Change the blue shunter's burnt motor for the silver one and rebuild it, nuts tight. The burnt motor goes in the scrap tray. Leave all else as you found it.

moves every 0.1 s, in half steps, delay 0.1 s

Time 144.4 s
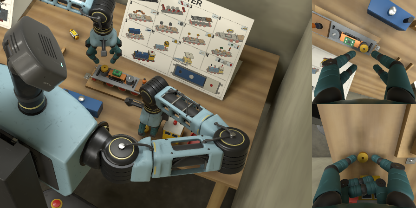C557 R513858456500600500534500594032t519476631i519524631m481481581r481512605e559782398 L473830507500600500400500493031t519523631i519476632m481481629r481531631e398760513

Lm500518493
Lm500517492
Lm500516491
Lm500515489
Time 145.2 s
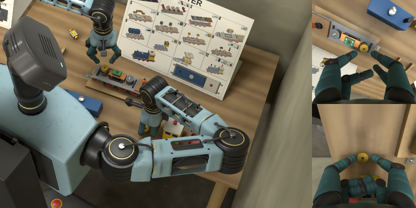C557 R513858456500600500534500594032t519476631i519524631m481481581r481512605e559782398 L473830507500600500400500493029t519523631i519477632m481517608r481530631e398760513

Lm500505491r500489501
Lm500502493r500481496
Lm500501493r500481495
Lm500501493r500482494
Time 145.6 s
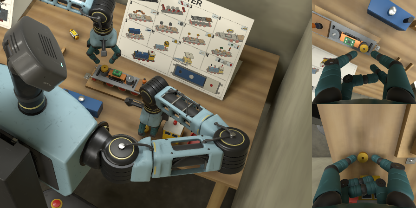C557 R513858456500600500534500594032t519476631i519524631m481481581r481512605e559782398 L473830507500600500400500493029t519523631i519477632m481520599r481519630e398760513

Lm500502492r500482493
Lm500502492r500482493
Lm500502491r500483492
Lm500501492r500483492
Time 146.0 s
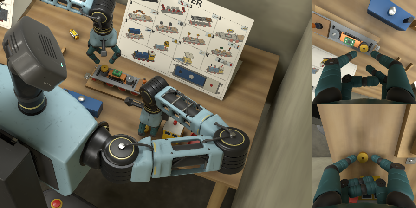C557 R513858456500600500534500594032t519476631i519524631m481481581r481512605e559782398 L473830507500600500400500493029t519523631i519477632m481520590r481509626e398760513

Lr500484491
Lm500501498r500485490
Lr500485489
Lr500486488
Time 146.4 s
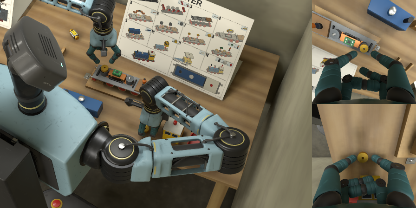C557 R513858456500600500534500594032t519476631i519524631m481481581r481512605e559782398 L473830507500600500400500493029t519523631i519477632m481520584r481495618e398760513

Lr500487488
Lr500487487
R498496499 L498502499r500488487
R498486499 L498510499r500489487
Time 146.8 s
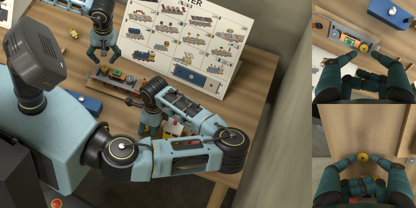C557 R513858456500600500534500594032t519476631i519524631m481481581r481512605e559782398 L473831507500600500400500493029t519523631i519477632m481518583r481489611e398760513

R498474499 L498522499r500490487
R498466499500502500500 L498534499r500490487
R498466499 L498540499r500490487
R498476499 L498538499r500490487
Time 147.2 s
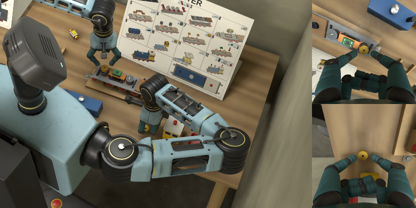C557 R513853456500600500535500594032t519476631i519524631m481481581r481512605e559780397 L473835507500600500400500493029t519522631i519477632m481519582r481488608e399762514

L498532499r500491487
L499520497
L499510497r500491487
Lr500491487
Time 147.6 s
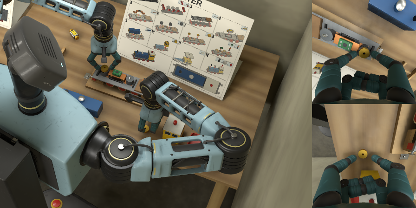C557 R513852456500600500535500594032t519476631i519524631m481481581r481512605e559780397 L473839507500600500400500493029t519522631i519477632m481519582r481488606e400764514

Lr500491487
L496500499r500491486
hold
Lt500494500i500509499
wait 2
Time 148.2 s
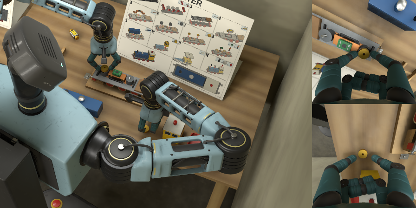C557 R513852456500600500535500594032t519476631i519524631m481481581r481512605e559780397 L473840507500600500400500493021t519519631i519482631m481519581r481488605e400764514

Li500507499r500491486
Lt500497499i500511498
Lt500495498i500513498
Lt500494498i500514497
Lt500493498i500515496
Lt500492497i500517493
Lt500491497
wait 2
L492500499500464500500e498492499
L486500497500426500500e496488499
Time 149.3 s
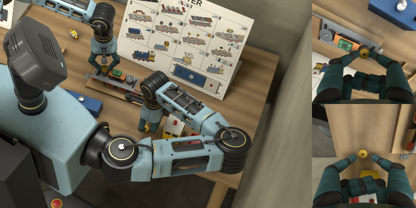C557 R513852456500600500535500594032t519476631i519524631m481481581r481512605e559780397 L473840507500600500400500493018t519518631i519484632m481519581r481488605e400764514

L481498493500388500500e492486499
L478498489500366500500t500498500i500503498e490486498
L478500485500354500500t500497500i500505497e490486498
L481500482498348499500t500496499i500507496e490486498
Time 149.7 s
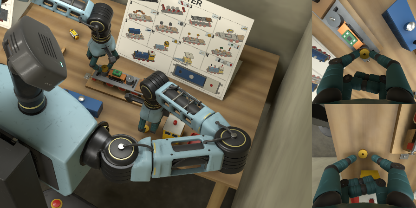C557 R513852456500600500535500594032t519476631i519524631m481481581r481512605e559780397 L471840506500600500423500437019t518519632i519483632m481519581r481488605e398761514

L487500478500346500500t501494498i500510495e499486497
L492498477500344500500t501493498i500513495e504482495
L497498475500344500500t501492497i500515494
L501498475500344500500
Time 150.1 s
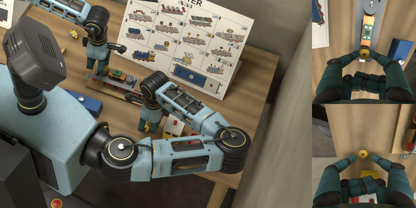C557 R513852456500600500535500594032t519476631i519524631m481481581r481512605e559780397 L469840503500600500498500400018t519518632i519484631m481519581r481488605e398759513

L507498477500344500500
L512498479500344500500e523482492
L515498482500346500500e528480489
L518498486500346500500e530480488
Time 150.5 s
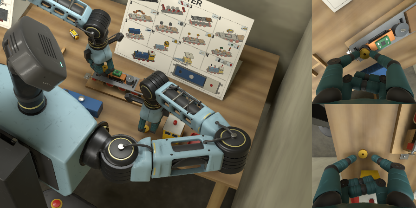C557 R513852456500600500535500594032t519476631i519524631m481481581r481512605e559780397 L470840499500600500575500434018t519518631i519484631m481519581r481488605e401756512

L521498491500344500500e531482486
L522498498502344501500e531482486
L523498502502344501500e529482486
L521498506502344501500e529482486
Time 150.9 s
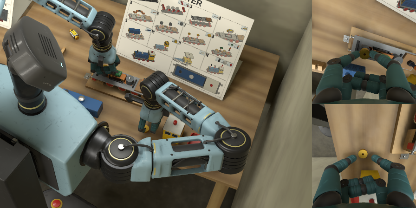C557 R513852456500600500535500594032t519476631i519524631m481481581r481512605e559780397 L474840498500600500599500515018t519518631i519484631m481519581r481488605e406753510

L517498511500344500500e525482486
L515498517500346500500
L510498519500346500500t499497500i500504501
L506498522502346501500t498496500i500506501
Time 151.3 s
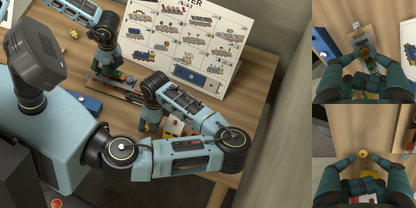C557 R513852456500600500535500594032t519476631i519524631m481481581r481512605e559780397 L478840499500600499553501585018t519518631i519484631m481519581r481488605e410750508

L499498523502344501500t498494499i500508500
L498498523502346501500t498492499i500511498
L492500520500356500500t500491497i500513495e502492494
L491500518500374500500t502490496e499494497
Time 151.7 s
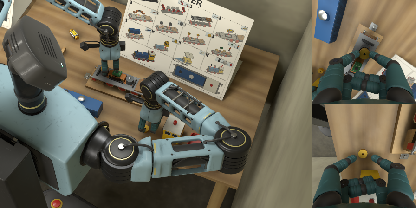C557 R513852456500600500535500594032t519476631i519524631m481481581r481512605e559780397 L478839503499600500469500595018t517518632i519483633m481519581r481488605e411747506

L491500512500414500500e498498499
Lt502498499i500503498
Lt502498499i500505497
Lt501497498i500506496
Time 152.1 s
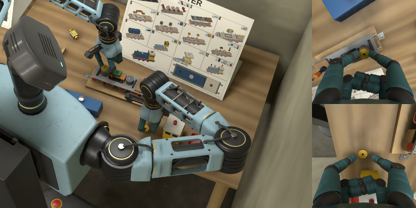C557 R513852456500600500535500594032t519476631i519524631m481481581r481512605e559780397 L477839505500600499430500571019t519518632i519483633m481519581r481488605e411746505

Lt501495498i500508496
Lt500494497i500511495
Lt500504499i500499498
Lt500508499i500495498
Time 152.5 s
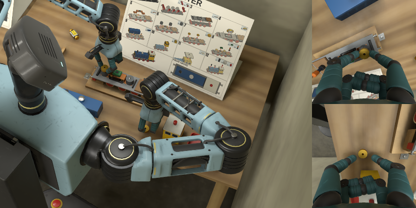C557 R513852456500600500535500594032t519476631i519524631m481481581r481512605e559780397 L477840505500600499429500571019t520518631i519483631m481519581r481488605e411746505

Lt500511500i500491500
Lt500506501i500491501
Lt500499501i500497501
Lt499495501i500501501
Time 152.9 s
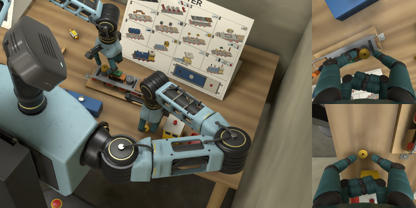C557 R513852456500600500535500594032t519476631i519524631m481481581r481512605e559780397 L477839505500600499429500571037t520528631i519475631m481519581r481488605e411746505

Li500504500
Li500503500
Li500501500
hold
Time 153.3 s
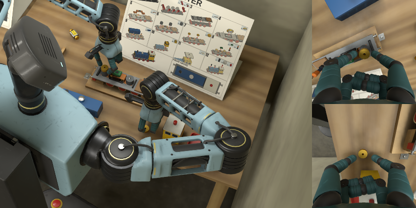C557 R513852456500600500535500594032t519476631i519524631m481481581r481512605e559780397 L477839505499600499429500571029t519523631i519478631m481519581r481488605e411746505

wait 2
L502496494501534498500
L504494489501572498500
L507492483500612500500
L504490480502634501500
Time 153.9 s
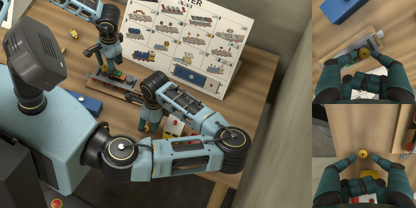C557 R513852456500600500535500594032t519476631i519524631m481481581r481512605e559780397 L478839504500600500455500589029t519523631i519478631m481519581r481488605e410748506

L501490477502646501500
L496490477500650500500
L492494477500654500500
L486496480500654500500
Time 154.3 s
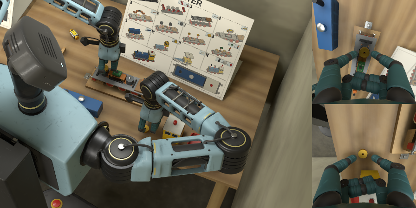C557 R513852456500600500535500594032t519476631i519524631m481481581r481512605e559780397 L478837501499600500535500594029t519523631i519478631m481519581r481488605e409751508

L482498480500654500500e480516512
L478498485500654500500e479514511
L477500489498654499500e476516512
L474500494500654500500
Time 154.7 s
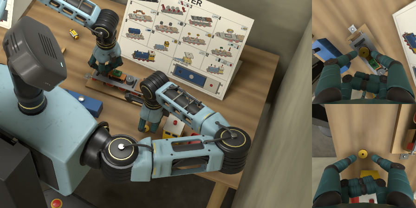C557 R513852456500600500535500594032t519476631i519524631m481481581r481512605e559780397 L476837498500600501590500544029t519523631i519478631m481519581r481488605e406753510

L475500499500654500500
L475500503500654500500
L476500508500654500500
L478498513500654500500e477516508
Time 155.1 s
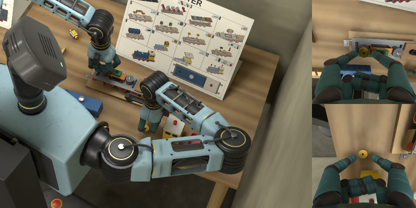C557 R513852456500600500535500594032t519476631i519524631m481481581r481512605e559780397 L472837498500600500592500460029t519523631i519478631m481519581r481488605e402756512

L483500517500654500500e480514507
L488498521502654501500
L491498522502654501500
L496500522502656501500
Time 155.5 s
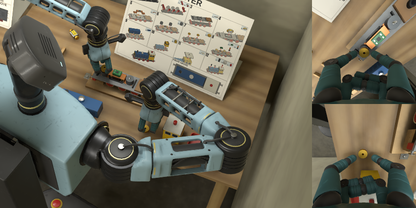C557 R513852456500600500535500594032t519476631i519524631m481481581r481512605e559780397 L469837501500600500518500402029t519523631i519478631m481519581r481488605e397759513

L502502522499656502500
L506504522499654502500e503518503
L512508520500654500500e510516502
L513510516500652500500e513512501
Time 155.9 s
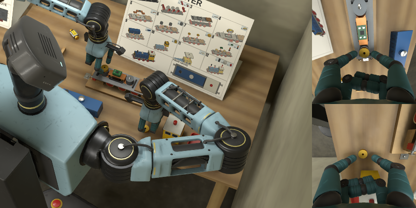C557 R513852456500600500535500594032t519476631i519524631m481481581r481512605e559780397 L470838505500600500437500422029t519523631i519478631m481519581r481488605e397762514

R499498497 L515508510500642500500e514516501
L515508506500626500500e517514500
L512504503500586500500e513512501
L506502500501548498500
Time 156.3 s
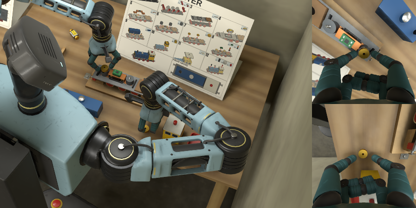C557 R513852456500600500535500594032t519476631i519524631m481481581r481512605e559780397 L473839507500600500403500478029t519523631i519478631m481519581r481488605e399764514

hold
hold
hold
hold
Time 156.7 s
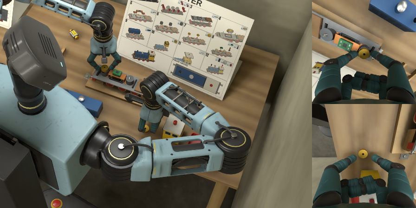C557 R513852456500600500535500594032t519476631i519524631m481481581r481512605e559780397 L473839507501600500400501491029t519523631i519478631m481519581r481488605e399765514

L498500499t500494499i500508500
hold
Lt500495500
Lt500497500i500506499
Lt500495500i500510498
Lt500494500i500513498
Lt500492499
Lt500491498i500515496
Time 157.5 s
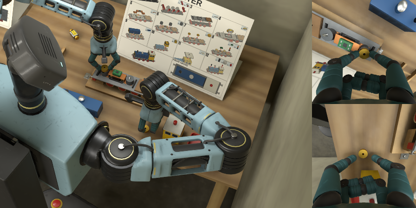C557 R513852456500600500535500594032t519476631i519524631m481481581r481512605e559780397 L473839507501600500400501491019t519518632i519483633m481519581r481488605e399765514

Lt500490496i500517493
hold
hold
L492500499502464501500
L486500497502426501500
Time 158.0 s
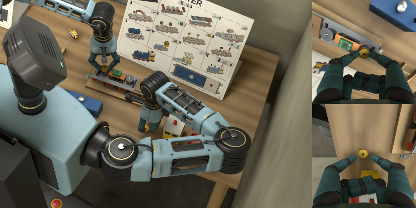C557 R513852456500600500535500594032t519476631i519524631m481481581r481512605e559780397 L473839507501600500400501491018t518518632i519484633m481519581r481488605e399765514

L481500493502388501500
L478500489500366500500e490486498
L481500484500354500500
L482500480500348500500
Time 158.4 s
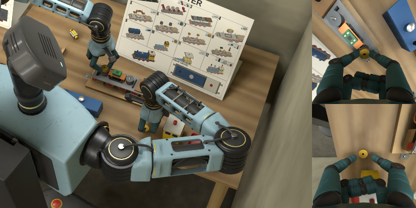C557 R513852456500600500535500594032t519476631i519524631m481481581r481512605e559780397 L471839506500600501424501435018t518518632i519484632m481519581r481488605e397763514

L487500478500346500500
L492500476500346500500e503486497
L497500475500346500500e510484495
L503500475500346500500e515486495
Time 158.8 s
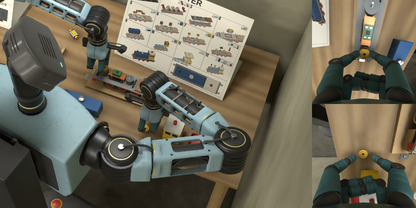C557 R513852456500600500535500594032t519476631i519524631m481481581r481512605e559780397 L469839502500600501499501400018t518518632i519484632m481519581r481488605e397760514

L507500477501346498500e517486494
L512500479501346498500e520484493
L515500482501344498500e527486491
L520500488500344500500e530486490
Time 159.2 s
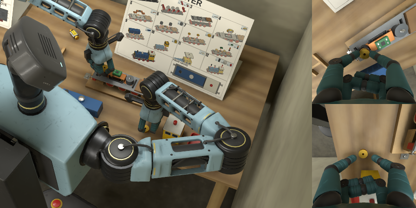C557 R513852456500600500535500594032t519476631i519524631m481481581r481512605e559780397 L470839499500600501568501427018t518518632i519484632m481519581r481488605e399759513

L522500494500344500500
L522500498501346498500
L523500502501346498500
L520500508501346498500
